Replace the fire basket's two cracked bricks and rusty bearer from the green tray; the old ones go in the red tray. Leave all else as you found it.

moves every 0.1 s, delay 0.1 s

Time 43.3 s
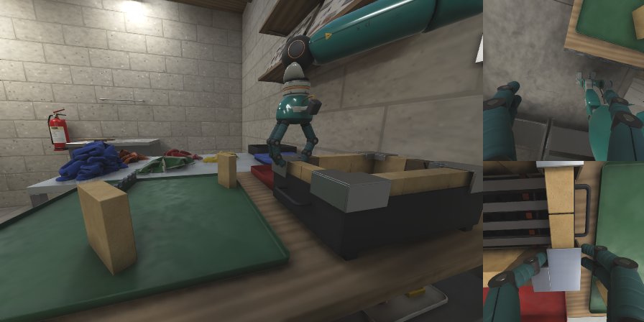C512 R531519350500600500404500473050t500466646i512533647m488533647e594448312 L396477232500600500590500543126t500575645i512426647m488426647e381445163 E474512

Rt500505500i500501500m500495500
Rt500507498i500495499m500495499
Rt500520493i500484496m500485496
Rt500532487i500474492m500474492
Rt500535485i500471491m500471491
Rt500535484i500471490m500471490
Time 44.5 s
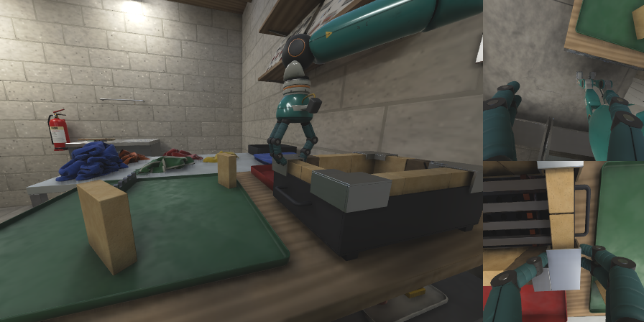C512 R531518350500600500404500473042t500471645i512530646m488530646e594448312 L396477232500600500590500543126t500575645i512426647m488426647e381445163 E474512

R498470499
R489463497e493485498
R477463494
R461478489
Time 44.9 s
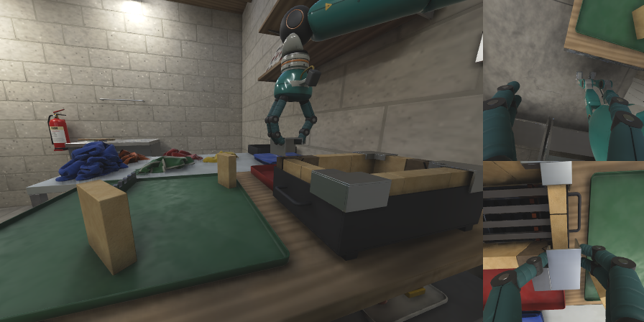C512 R527504349500600500404500473042t500471645i512530646m488530646e593444311 L396476232500600500590500543126t500575645i512426647m488426647e380445163 E474512

R448497485
R446513485
R448523485
R456535487500499501500
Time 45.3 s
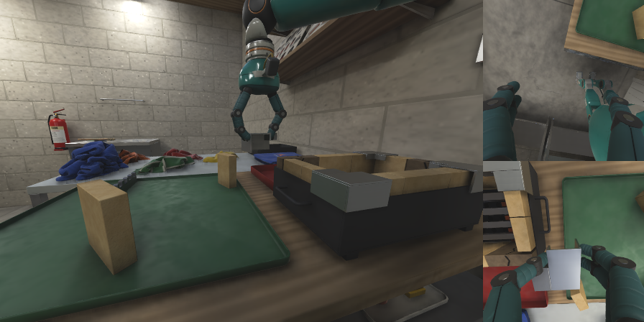C512 R506504343501600500404500473042t500471645i512530646m488530646e578442316 L396477232500600500590500543126t500575645i512426647m488426647e381445163 E474512

R465543490e470514510
R478548493
R487547496
R495536498
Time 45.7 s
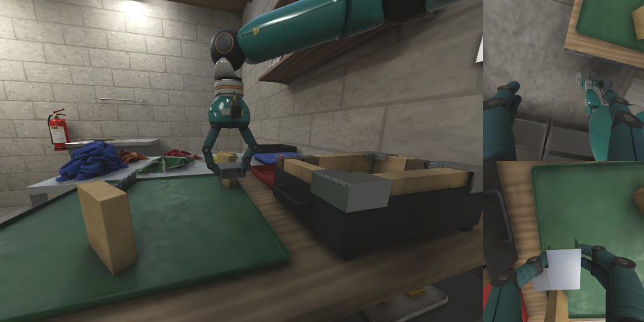C512 R492524338500600499404500472042t500471645i512530646m488530646e564448321 L396477232500600500590500543126t500575645i512426647m488426647e381445163 E474512

R499521499
R500509500
hold
hold
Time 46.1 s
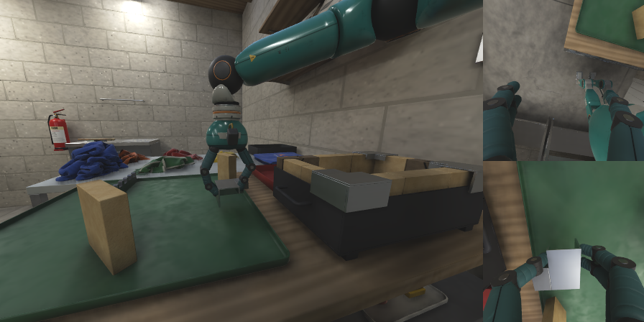C512 R491533338500600499404500472042t500471645i512530646m488530646e562454323 L396477232500600500590500543126t500575645i512426647m488426647e381445163 E474512

hold
R501505498503500501500
R501512497504500502500
R501514497504500502500
R501512498503500501500
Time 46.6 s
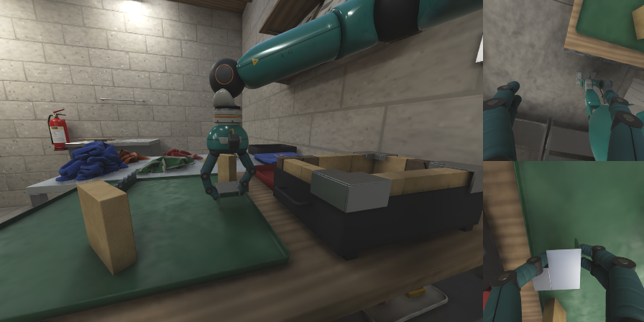C512 R491536338498600502404499472042t500471645i512530646m488530646e562455323 L396477232500600500590500543126t500575645i512426647m488426647e381445163 E474512

R501510499502500501500
R500508499
hold
hold
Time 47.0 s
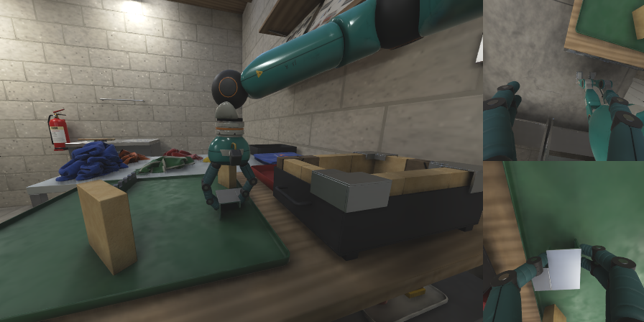C512 R492541337497600505404498472042t500471645i512530646m488530646e563457323 L396477232500600500590500543126t500575645i512426647m488426647e381445163 E474512

hold
R500501500t500518495i500485497m500484496
R500500500t500501500i500499500m500499500
Rt500499500i500501500m500501500
R500500500t500498500i500503500m500503500
R500499500t500497500i500503500m500503500
R500497500t500492500i500508500m500508500
R500487500t500489500i500508500m500508500
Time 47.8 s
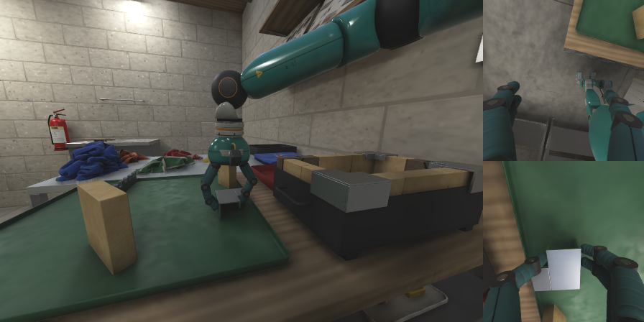C512 R492540337497600505404498472049t500467645i512533646m488533647e563457323 L396477232500600500590500543126t500575645i512426647m488426647e381445163 E474512

R500475500500499500500t500492500
R502463501500493499500
R505454502499485499500e510477493
R513449507499476499500
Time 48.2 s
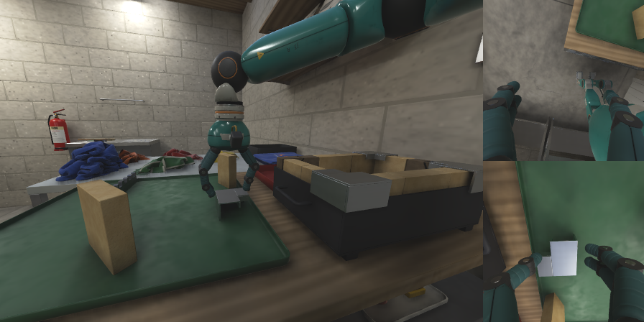C512 R492530337497600505405499468066t500458645i512541646m488541647e565452322 L396477232500600500590500543126t500575645i512426647m488426647e381445163 E474512

R522451511499468499500
R531459515499464499500
R536468519499463498500
R539478521499463498500
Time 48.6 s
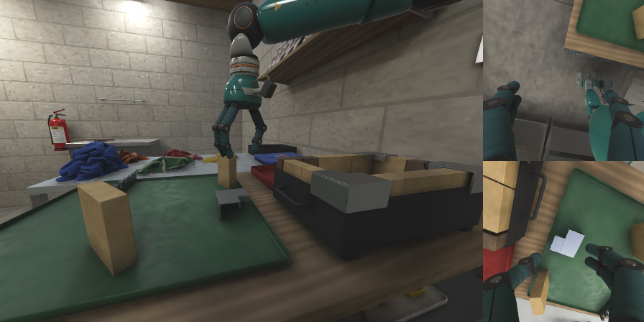C512 R501509342496600503429499430066t500458645i512541646m488541647e575445318 L396477232500600500590500543126t500575645i512426647m488426647e381445163 E474512

R542484522499462498500
R545490522500462498500
R548494524500463498500
R548501524500466498500
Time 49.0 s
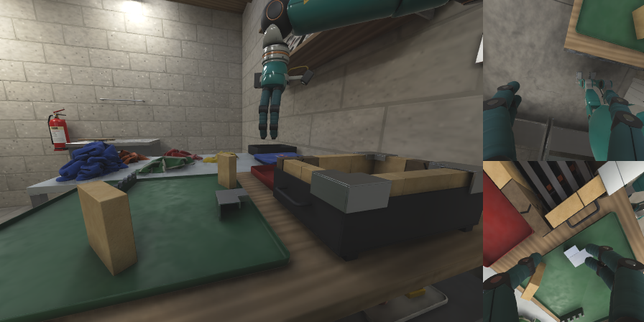C512 R520501351498600500478500402066t500458645i512541646m488541647e586445315 L396477232500600500590500543126t500575645i512426647m488426647e381445163 E474512

R543507521500470499500
R528513514501479499500
R513515507501488499500e505503497
R504509502e501499499
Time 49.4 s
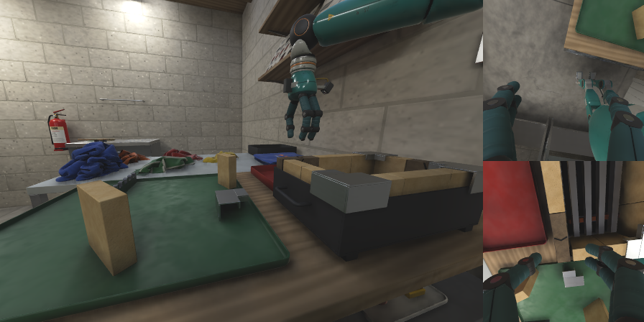C512 R537504360499600500522500402066t500458645i512541646m488541647e595449312 L397477232500600500590500543126t500575645i512426647m488426647e380445163 E474512

R500502501500498500500
hold
R500501500
hold
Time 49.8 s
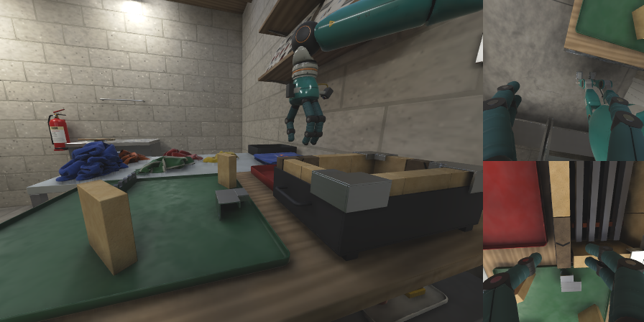C512 R538506361499600500527500404066t500458645i512541646m488541647e595448312 L396477232500600500590500543126t500575645i512426647m488426647e381445163 E474512

hold
R500509500t500505500i500495500m500495500
R499519500500501500500
R499526501t500505500i500495500m500495500
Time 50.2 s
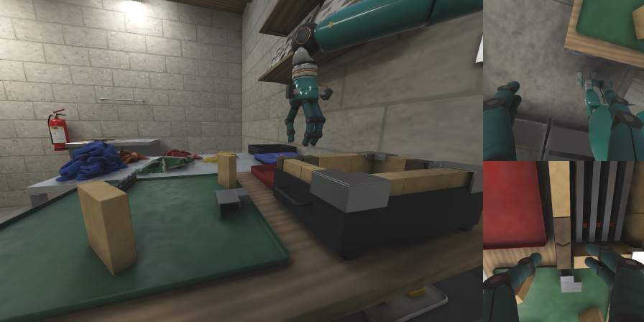C512 R539508361500600500527500404065t500458645i512540646m488540647e595449312 L396477232500600500590500543126t500575645i512426647m488426647e381445163 E474512

R499528501t500505500i500495500m500495500
R500523500t500505500i500495500m500495500
R500515499t500500501i500499500m500499500
R500507499t500509499i500493499m500493499
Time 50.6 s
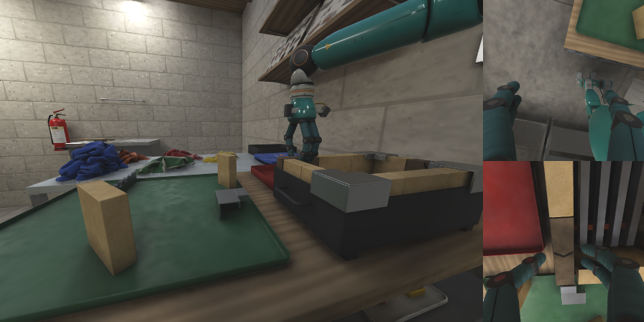C512 R538519361500600500526500403052t500465645i512534646m488534647e595452313 L396477232500600500590500543126t500575645i512426647m488426647e381445163 E474512

R500502500t500502500i500498500m500498500
Rt500511498i500492499m500491499
Rt500498500i500501500m500501500
Rt500502500i500498500m500497500
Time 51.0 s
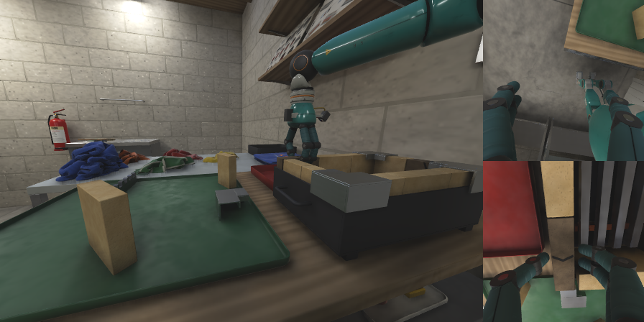C512 R538521361500600500526500403042t500471645i512530646m488529646e595453313 L396477232500600500590500543126t500575645i512426647m488426647e381445163 E474512

Rt500503501i500497501m500496500
Rt500503501
Rt500504500i500496500m500496500
Rt500505500i500495500m500496500
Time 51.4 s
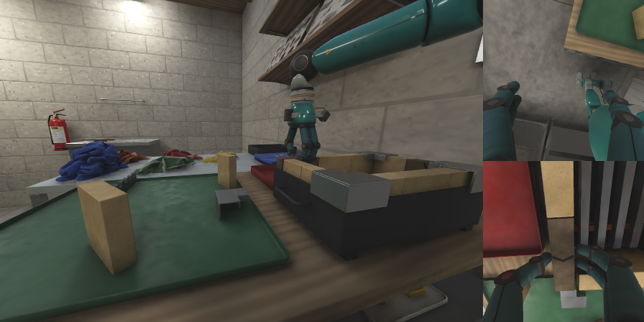C512 R538521361500600500526500403034t500474645i512526647m488524646e595453313 L396477232500600500590500543126t500575645i512426647m488426647e381445163 E474512

Rt500505500i500495500m500496500
Rt500499500i500495500m500496500
R500500500t500501500i500499500m500499500
Rt500515495i500491497m500490497
Rt500529488i500481493m500481493
Rt500535481i500474489m500473489
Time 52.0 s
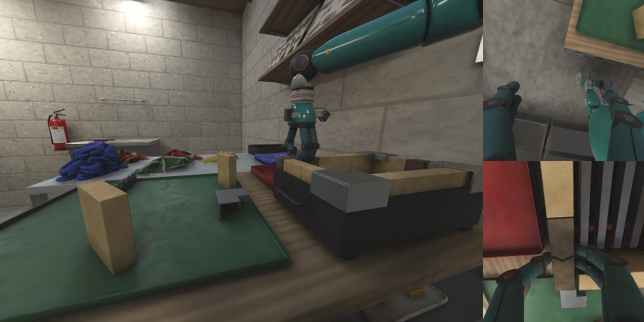C512 R538521361499600500526500403028t500477646i512522647m488522647e595453313 L396477232500600500590500543126t500575645i512426647m488426647e381445163 E474512

Ri500474489
Rt500534482i500472488m500472488
Rt500533482
hold
R500498500
R500493500
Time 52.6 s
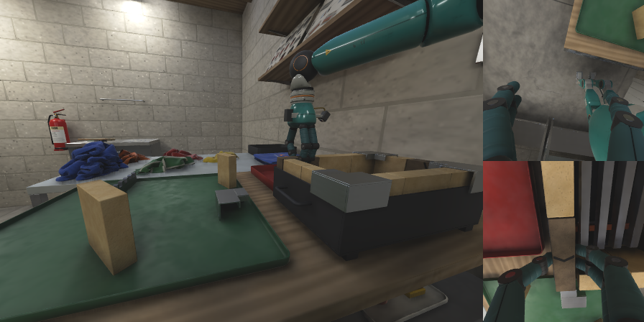C512 R538521361500600500526500403025t500479645i512522646m488522646e595453313 L396477232500600500590500543126t500575645i512426647m488426647e381445163 E474512

R500486500
R499473500
R499464500
R499453500
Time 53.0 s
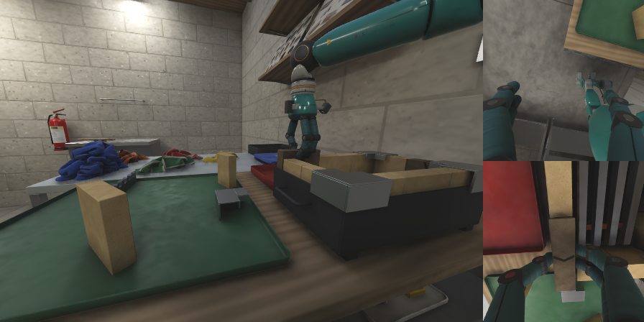C512 R538514361499600500526500403025t500479645i512522646m488522646e595451312 L397476232500600500590500543126t500575645i512426647m488426647e380445163 E474512

R500448500
R499447501e494483497
R500452506e489484500
R502469526e479492507
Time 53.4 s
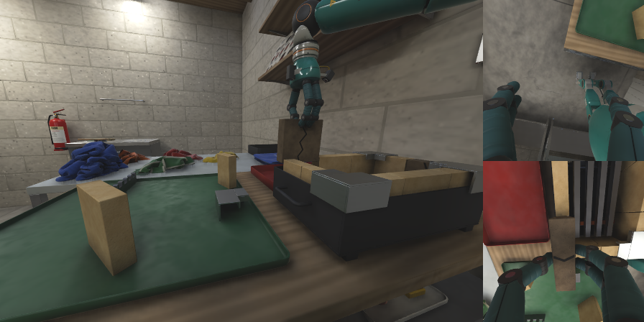C512 R538493362499600500526500403025t500479645i512522646m488522646e594446311 L397477232500600500590500543126t500575645i512426647m488426647e381445163 E474512

R505494545500499500500e469502515
R506518551
R506533544501499500500
R505546530501499499500
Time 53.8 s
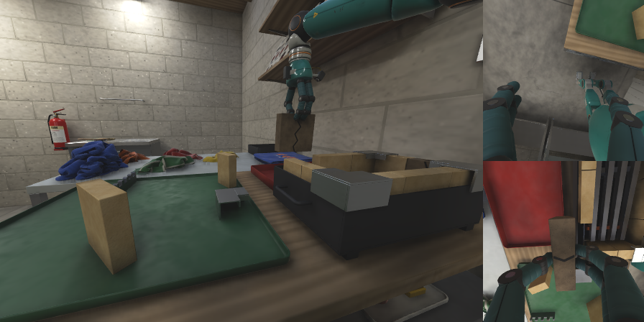C512 R540493380499600500527500404025t500479645i512522646m488522646e582445316 L396476232500600500590500543126t500575645i512426647m488426647e380444163 E474512

R503547516501499499500
R501537507
R501523503
R500509501
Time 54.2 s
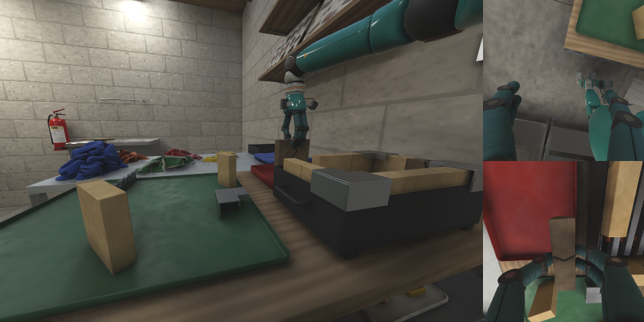C512 R541512387500600500528500404025t500479645i512522646m488522646e576455321 L396476232500600500590500543126t500575645i512426647m488426647e380444163 E474512

hold
hold
R500497499
R500498499
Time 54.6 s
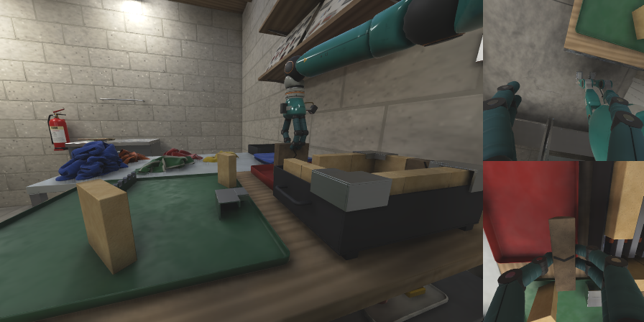C512 R541514387500600500528500404025t500479645i512522646m488522646e576456321 L396476232500600500590500543126t500575645i512426647m488426647e380444163 E474512

R500505499
R500512499499500500500
R500517499
R500517500499500500500
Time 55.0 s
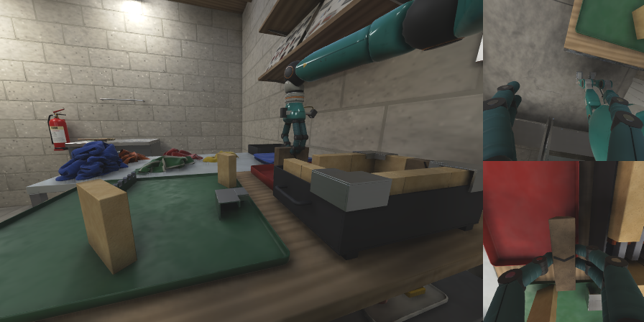C512 R541518387500600499528500404025t500479645i512522646m488522646e577458321 L396476232500600500590500543126t500575645i512426647m488426647e380444163 E474512

R500513500
R500507499
R499502499
hold
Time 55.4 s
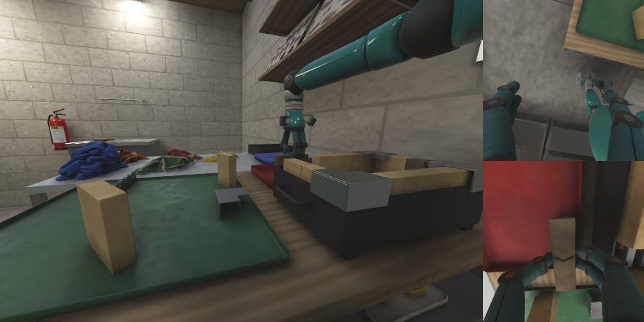C512 R541524387500600499528499404025t500479645i512522646m488522646e576461322 L396476232500600500590500543126t500575645i512426647m488426647e380445163 E474512

Rt500532483
hold
R500503499t500525489i500478492m500478492
Rt500509497i500492498m500492498
R500502499t500499500i500501500m500501500
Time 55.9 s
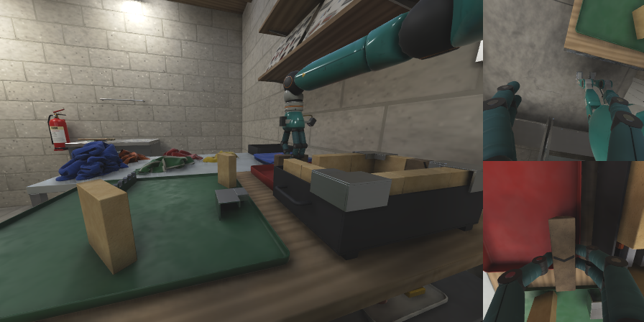C512 R541524387500600499528499404026t500479645i512522646m488522646e576461322 L396476232500600500590500543126t500575645i512426647m488426647e380445163 E474512

R500501500t500498500i500502500m500502500
Rt500498500i500504500m500504500
R500500500t500497500i500504500m500504500
R500496500t500492500i500507500m500507500
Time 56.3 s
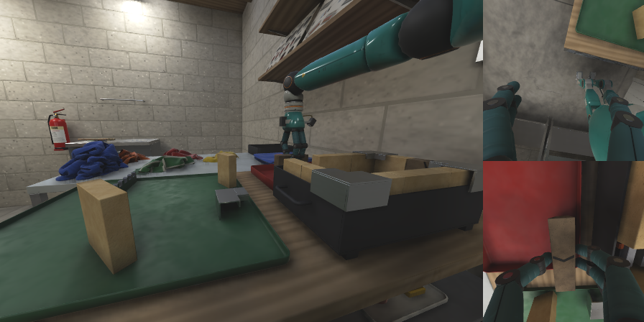C512 R541524387500600499528499404032t500476645i512525646m488525646e576461322 L396476232500600500590500543126t500575645i512426647m488426647e380444163 E474512

R500483500
R498470498500499500500
R487463489500492500500
R474465479500484499500
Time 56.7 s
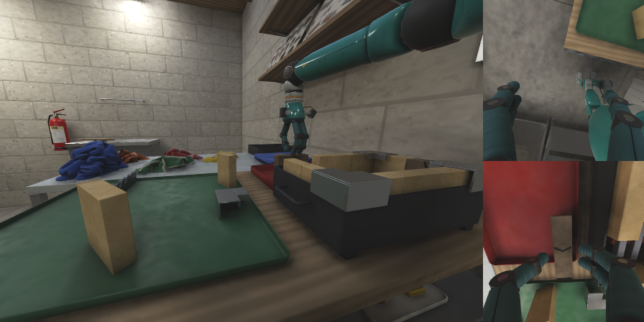C512 R540515386500600499530499405045t500468645i512531647m488531647e576458322 L396476232500600500590500543126t500575645i512426647m488426647e380444163 E474512

R463474470500477499500e499481496
R455484463500473500500
R451490460500469501500
R451494460499467501500
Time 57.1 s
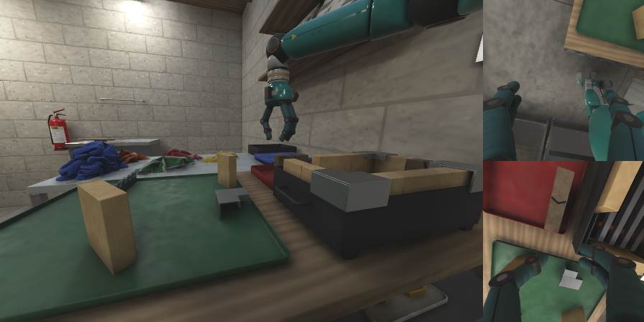C512 R523505372501600500563500422046t500468645i512531647m488531647e576450320 L396476232500600500590500543126t500575645i512426647m488426647e381445163 E474512

R450496460499465500500
R451497460500464500500
R451498460500463501500
R451499460499463501500e472496502
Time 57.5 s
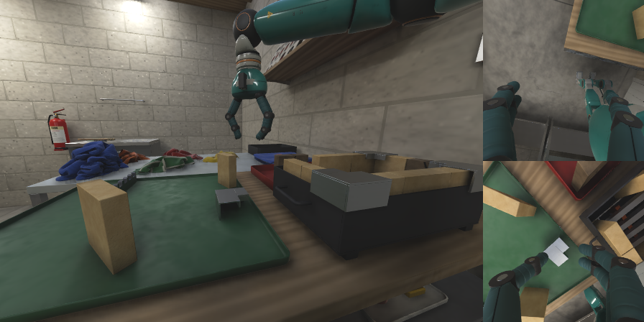C512 R501503354501600501594499466046t500468645i512531647m488531647e569449321 L396476232500600500590500543126t500575645i512426647m488426647e381445163 E474512

R451500460499463500500
R451500460500463500500
R451501460499464501500
R451501461499465501500
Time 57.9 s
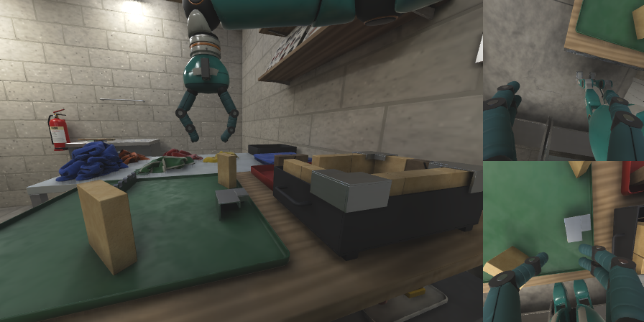C512 R479503336501600501597499523046t500468645i512531647m488531647e555448322 L396477232500600500590500543126t500575645i512426647m488426647e381445163 E474512

R451503460500467501500
R452504460500469501500
R454506462499473500500
R457508465500477500500
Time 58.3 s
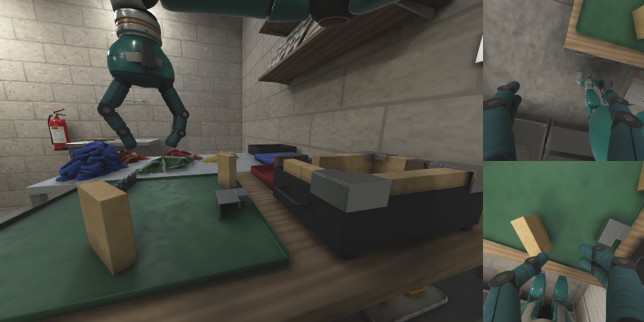C512 R458505318500600500574500567046t500468645i512531647m488531647e535450319 L396477232500600500590500543126t500575645i512426647m488426647e381445163 E474512

R468510474500483501500
R482510485500490501500
R493507494
hold
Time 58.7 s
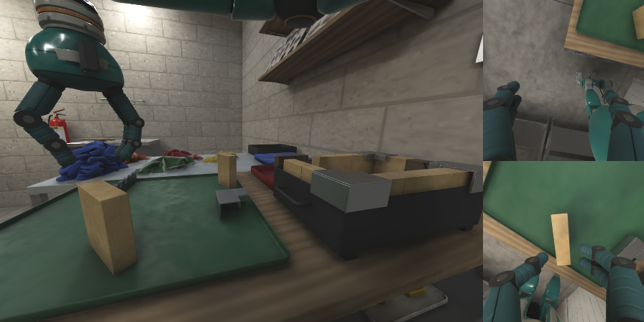C512 R446509308500600500557500582046t500468645i512531647m488531647e521453314 L396477232500600500590500543126t500575645i512426647m488426647e381445163 E474512

hold
R500500500
R500501500
R498509501500499500500
R497519502500498500500
